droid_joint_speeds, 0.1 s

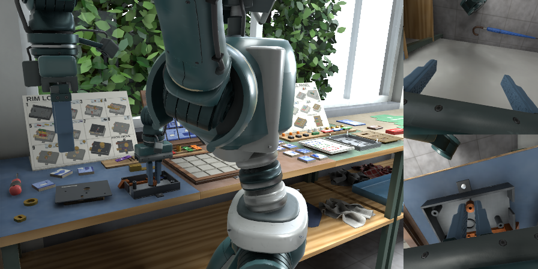R joints 82 53 -111 132 -113 74 -52, 303 -186 45, 1 0 -100, 71 71 0, 14. L joints 18 128 4 137 133 -79 78, 252 299 319, -1 -1 -100, -64 76 0, 110. Torso joints 405. Base. Camera -84 737 452, 24 -94 -25, -97 -25 2

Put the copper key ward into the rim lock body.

[-0.06, -0.02, -0.03, -0.05, -0.07, -0.04, 0.00, 1.00, 0.01, -0.01, -0.01, 0.00, 0.00, 0.00, 0.00, 0.00, 0.000, 0.000, 0.000, 0.00]
